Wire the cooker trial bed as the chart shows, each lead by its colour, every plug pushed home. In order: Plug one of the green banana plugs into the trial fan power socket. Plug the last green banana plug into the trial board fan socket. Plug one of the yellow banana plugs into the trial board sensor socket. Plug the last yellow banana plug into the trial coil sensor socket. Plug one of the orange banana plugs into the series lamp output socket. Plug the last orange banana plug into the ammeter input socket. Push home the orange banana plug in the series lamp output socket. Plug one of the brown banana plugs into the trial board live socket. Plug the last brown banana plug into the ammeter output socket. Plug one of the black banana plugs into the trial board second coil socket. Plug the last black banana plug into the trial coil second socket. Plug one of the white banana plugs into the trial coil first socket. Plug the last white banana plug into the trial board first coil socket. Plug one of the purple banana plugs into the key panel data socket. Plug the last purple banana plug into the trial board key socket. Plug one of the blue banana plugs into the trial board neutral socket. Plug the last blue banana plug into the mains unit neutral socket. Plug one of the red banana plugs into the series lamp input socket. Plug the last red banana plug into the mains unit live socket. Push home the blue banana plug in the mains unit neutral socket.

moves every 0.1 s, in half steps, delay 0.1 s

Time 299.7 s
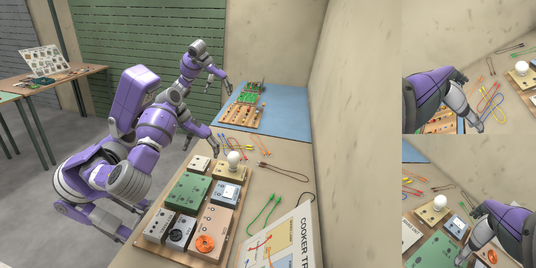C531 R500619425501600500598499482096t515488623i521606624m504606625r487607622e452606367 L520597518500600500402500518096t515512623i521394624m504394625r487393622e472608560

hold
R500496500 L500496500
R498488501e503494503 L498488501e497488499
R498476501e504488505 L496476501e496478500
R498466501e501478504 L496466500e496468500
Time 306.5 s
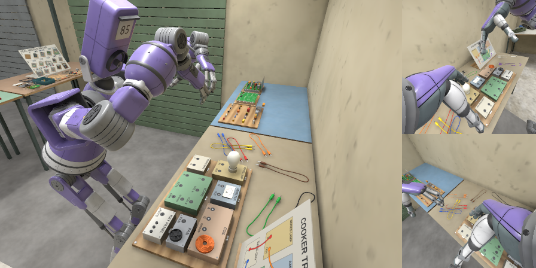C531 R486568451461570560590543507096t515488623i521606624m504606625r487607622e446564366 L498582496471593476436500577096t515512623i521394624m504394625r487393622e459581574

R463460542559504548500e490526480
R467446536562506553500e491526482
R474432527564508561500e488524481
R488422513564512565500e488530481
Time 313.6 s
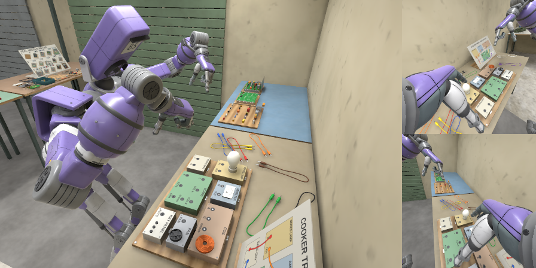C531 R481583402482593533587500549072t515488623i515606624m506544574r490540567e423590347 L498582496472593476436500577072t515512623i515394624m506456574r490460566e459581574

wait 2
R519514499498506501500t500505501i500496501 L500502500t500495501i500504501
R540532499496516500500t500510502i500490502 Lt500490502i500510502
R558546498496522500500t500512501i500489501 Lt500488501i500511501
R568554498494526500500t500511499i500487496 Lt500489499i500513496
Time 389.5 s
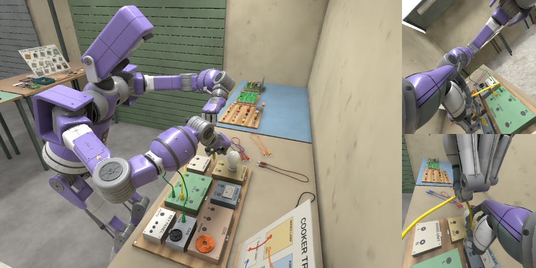C531 R514633438487596526587498550000t518537606i525551608m507544568r490541559e445602363 L507609442493594467540533586000t517465606i520452607m507455563r490457556e484591537

Rt501507497i497494496m500500497r500501498
Rr500501498
Rt501506498i501494497m500501498r500501498
Rt501505498i501495497
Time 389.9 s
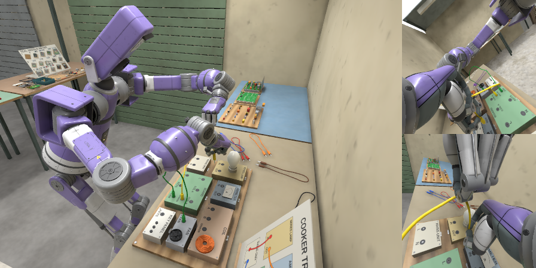C531 R514633438487596526587498550000t517536606i519553608m507544564r490542557e445602363 L507609442493594467540533586000t517465606i520452607m507455563r490457556e484591537

Lt501495497i501503496m500500502r500500502
Lt500502498i499491499m500501505r500501505
Lt500507501i498482500m500501509r500500507
Lt500509501i497482501m500500506r500503507
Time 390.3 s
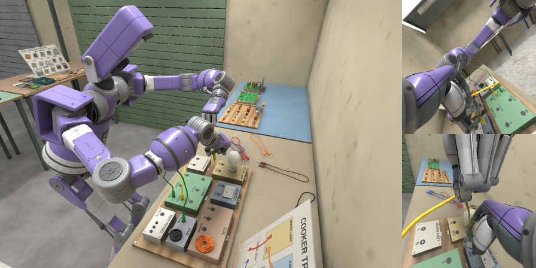C531 R514633438487596526587498550000t517536607i519553608m507545563r490543556e445602363 L507609442493594467540533586000t518466605i520448606m507456566r490458559e484591537

Lm499500506r500502506
Lt500502500
hold
L500498500m500500501
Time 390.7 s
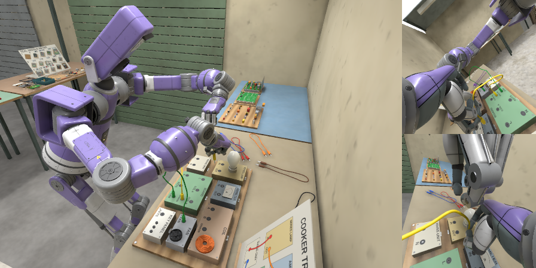C531 R514633438487596526587498550000t517536607i519553608m507545563r490543556e445602363 L507609442493594467540533586014t518473606i517433607m506456573r490460566e484591537

L503480506
R500500496 L507456513500498500500
R496498478 L525448512498488500500
R494498454502500502500 L547456504496476500500i500501500e500474502
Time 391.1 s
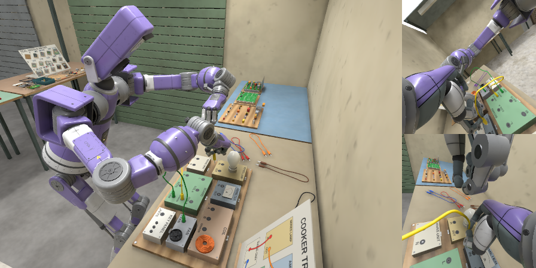C531 R514633437487596526587498550000t517536607i519553608m507545563r490543556e445602363 L508604444494594466539533586014t517473606i517432607m506456574r490460566e484588537

R492498432 L568468494494468501500e502476496
R489498419504500504500 L581482487492464501500e505488486
R486498407506500503500 L589494482492464501500e508494475
R485500399506500503500 L594504477492464501500e509498467
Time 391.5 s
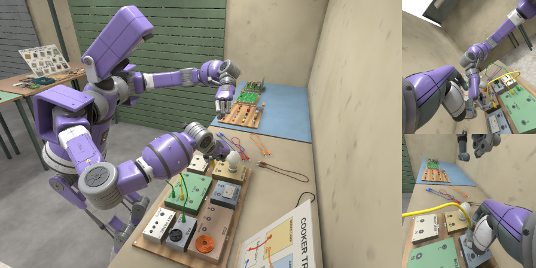C531 R512632424486595528587498550000t517536607i519553608m507545563r490543556e438601357 L521597443501592462520537591014t517473606i517433607m506456574r490460566e484584536

R484506395505500506500 L598512475492462501500e511502461
R487508397505500506500t501506497i501494497 L594516477492464499500e509504461
R487514397507500505500t501505497i501495497 L587520480494466499500e507504461
R485520399507500505500t501506497i501494497 L571518484494472501500e507502463
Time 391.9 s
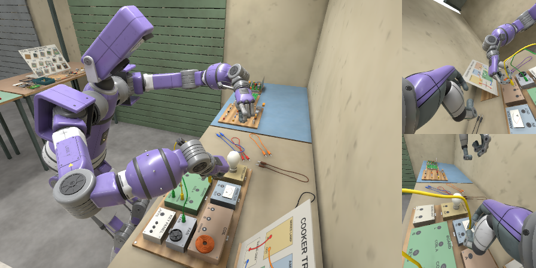C531 R508633399482593533587499550000t517536607i519552608m507545563r490543556e426601350 L545599437512590458492543590014t517473606i517433607m506456574r490460566e487584525

R485528405507500505500t501507497i501493496 L557516487496476500500
R486534415507500505500t501506497i501494496r500501500 L541512492496482498500
R490538437507500505500t501507497i501493496 L522506496498490498500
R494544456504500504500t501508496 L508504499
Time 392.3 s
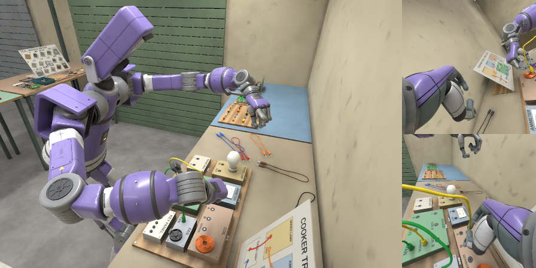C531 R505640380479590538587499550000t517536607i519552608m507545563r490543556e422603348 L556602435518589457478546586014t517473606i517433607m506456574r490460566e487585520

R498550480502500502500t501509496i502491495
R499550494t501508496i502492495
R500546500t501506497i501494496e502510504
R500538500
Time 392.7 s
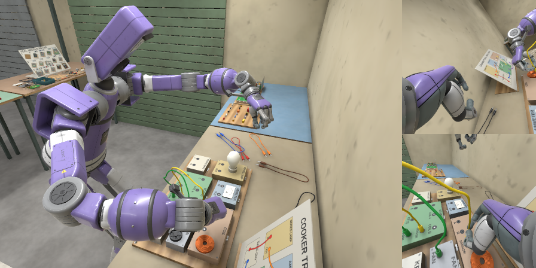C531 R504650376478589540587500550000t517536607i520552609m507545563r490543556e422607349 L556602435518589458478546586014t517473606i517433607m506456574r490460566e487585520

R500522500 L500500500
R500510500
hold
hold
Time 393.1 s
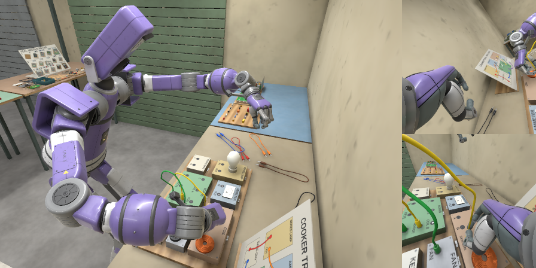C531 R504654376478589540587500550000t517536607i519552609m507545563r490543556e422608350 L556602435518589458478546586014t517473606i517433607m506456574r490460566e487585520

hold
R502500500498500502500
R504500500
R504502500498500502500
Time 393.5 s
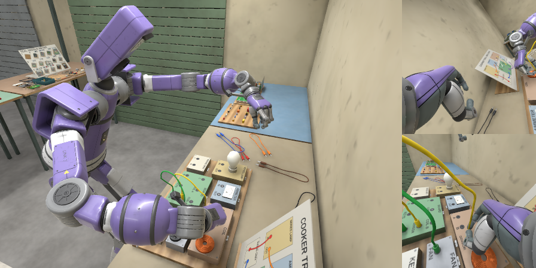C531 R504654376477589539587501550000t517536607i519552609m507545563r490543556e423607350 L556602435518589458478546586014t517473606i517433607m506456574r490460566e487585520

R500504498
R500506500
R500506500
R500506500
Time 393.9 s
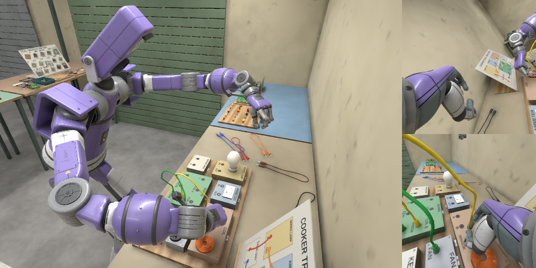C531 R505655376476589538587502550000t517536607i519552609m507545563r490543556e424608350 L556602435518589458478546586014t517473606i517433607m506456574r490460566e487585520

R500506500
hold
hold
R500510500
R498518500
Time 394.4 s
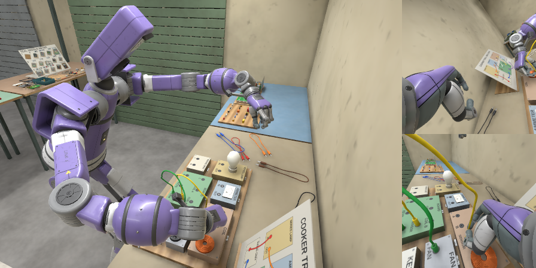C531 R505656376476589538587502550000t517536607i519552608m507545563r490543556e424608350 L556602435518589458478546586014t517473606i517433607m506456574r490460566e487585520

R498522500
R496524500t501508496i502493496
R494526501t501509496i502492496
R494530501t500510496i501491495
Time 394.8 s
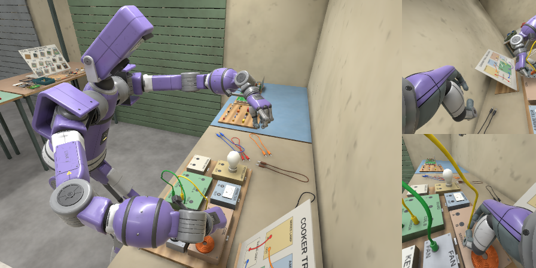C531 R504658376477589539587501550000t518536606i519552608m507545563r490543556e424609351 L556602435518589458478546586014t517473606i517433607m506456574r490460566e487585520

R492536503i499490494
R492536503t501510496
R490534503
Ri501488495
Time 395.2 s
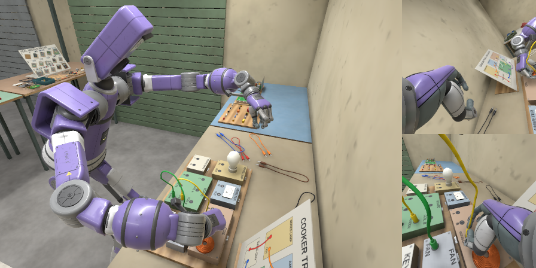C531 R504660376478589539587500550000t515536604i520553607m507545563r490543556e423610351 L556602435518589457478546586014t517473606i517433607m506456574r490460566e487585520

R492534501
R492532501
R494520503
R496508502
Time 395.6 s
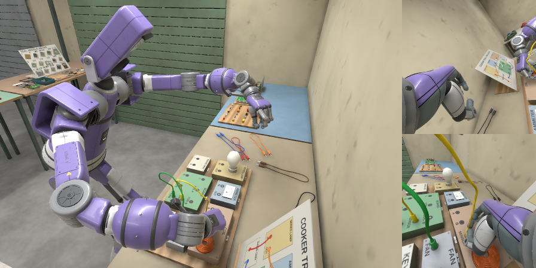C531 R504660375478589539587500549000t516536604i520553607m507545563r490543556e423610351 L556602435518589458478546586014t517473606i517433607m506456574r490460566e487585520

R498500502
R500494502
R500494502t503511495
hold
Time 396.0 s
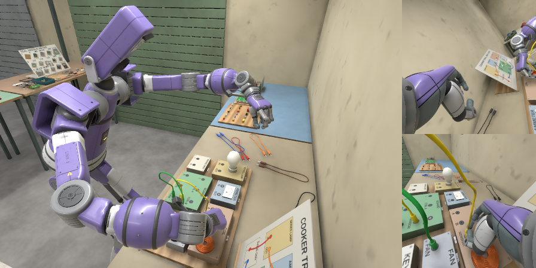C531 R504659375476589538587502550000t516536606i520552609m507545563r490543556e424610351 L556602434518589458478546586014t517473606i517433607m506456574r490460566e487585520

hold
R498500502t502509495i501491493r500499500 L484494518502498504500
R498502502t502502498i500501497m500499504r500498504 L465488537503494510500
Rt501494499i498510498m500500506r500499506 L451482553503492516500
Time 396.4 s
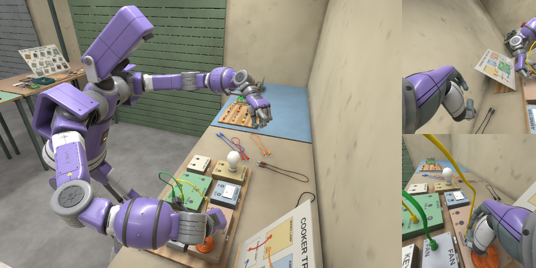C531 R504660375476589538587502550000t517537606i521553608m507544564r490542557e424610351 L553601438516590459474544586014t517473606i517433607m506456574r490460566e487584526

R500498502t501490501i497514499m500498508r500498508 L441480562506492520500
R507486489t500489503i497513501m500499507r500498507 L436478568508490521500
R514474477t500494501m500500505r500499504 L432476572508490521500e465468583
R514462477t500499499i499502500 L430474573508490521500e461466578
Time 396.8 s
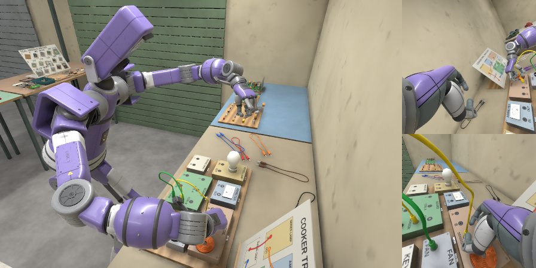C531 R505658374476589538587502550013t517527608i517566608m507543572r490540565e424609351 L541597451507593464464536586014t517473606i517433607m506456574r490460566e483580540

R509454485 L430476575508490523500
R505438491 L429476577508490523500
R503426494 L429476577508490523500
R502420496 L430474573506490524500
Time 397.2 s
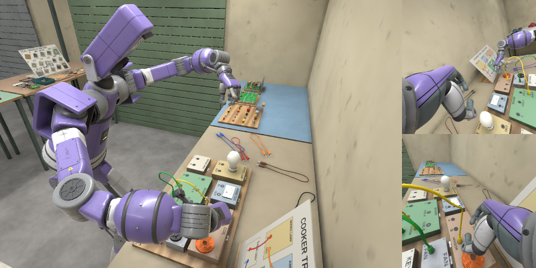C531 R507646371476589538587502550013t517527606i517567608m507544574r490540566e427605352 L525592467495595469452525584014t517473606i517433607m506456574r490460566e474575556

R502414496 L428474575508490523500
R500408498 L430474575508490523500e448488551
R496404502e503460492 L434476570508490523500e452488547
R486404517e489458487 L442478564506492520500e459494538
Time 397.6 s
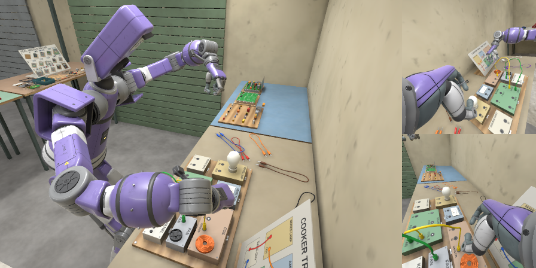C531 R507627370476589538587502550013t517527606i517567608m507544574r490540566e428598350 L510587484482595473442512580014t517473606i517433607m506456574r490460566e463572569

R471404535498500498500 L449480555506494518500e463496530
R462412546496500496500 L460484544505494514500
R456420550 L471490531505496510500
R451424557498498498500 L484494518503498506500
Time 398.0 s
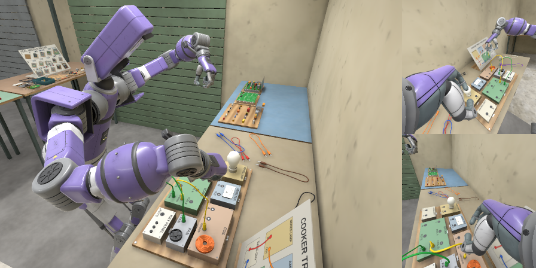C531 R501607378478591536587501549013t517527606i517567608m507544574r490540566e424590347 L499583495473593476436502577014t517473606i517433607m506456574r490460566e455572576

R449432559498498498500
R447434563498500496500
R447442563498500496500
R451452557498500498500
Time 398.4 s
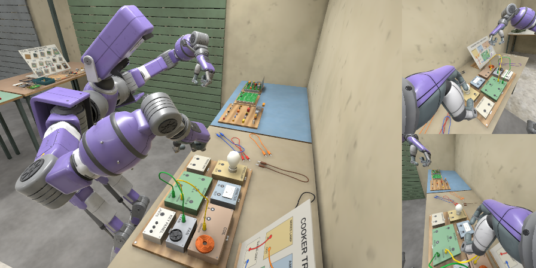C531 R490592391481592534587500549013t517527606i517567608m507544574r490540566e418586345 L498582496472593476436500577014t517473606i517433607m506456574r490460566e453572577

R456458550
R467468539500498500500
R477478530
R488488517500500500500
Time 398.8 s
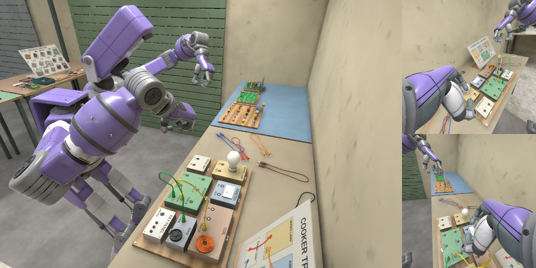C531 R481584402481593532587500550013t517527606i517567608m507544574r490540566e417582344 L498582496472593476436500577014t517473606i517433607m506456574r490460566e453572577

hold
R500500500500500500500
hold
B500501499
B500504489
